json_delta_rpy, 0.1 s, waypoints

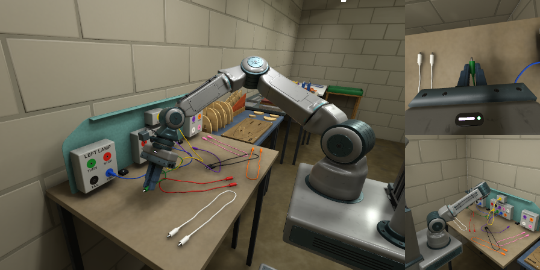R 574 282 84, 4 49 -87, 100 -10 0, 12. Base. Camera 173 723 492, 42 -83 -37, -88 -46 4

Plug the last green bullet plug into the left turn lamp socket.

{"arm": {"position": {"x": 27.5, "y": 14.7, "z": 20.2}, "rotation": {"roll": -0.4, "pitch": 0.0, "yaw": -27.0}, "grip": 0.00}, "base": {"forward": -0.1, "left": 0.0, "turn_left": 0.0}}
